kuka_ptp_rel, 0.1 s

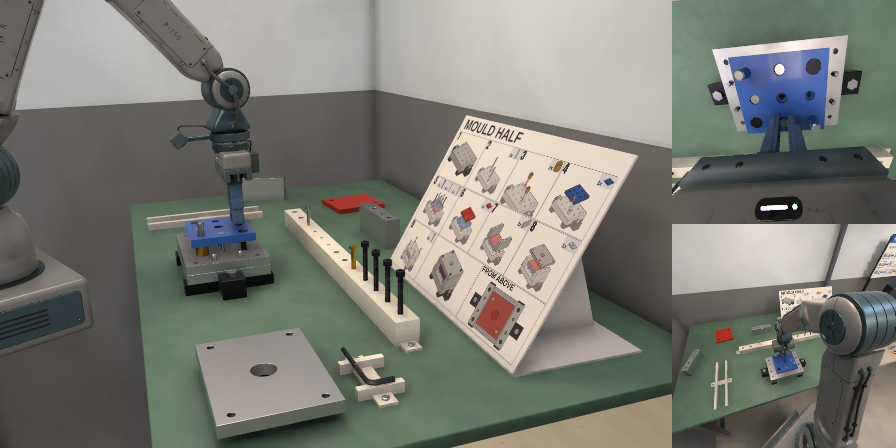R joints 37 17 14 122 -8 41 8, 430 -172 952, 1 -2 -100, 42 91 -2, 11. Torso joints 508. Base. Camera -189 -1102 1263, 65 70 -29, 73 -68 -3

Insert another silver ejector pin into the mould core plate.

PTP_REL {A1 0.17, A2 0.12, A3 0.05, A4 -0.16, A5 0.21, A6 0.25, A7 -0.29}
GRIP(25.5)
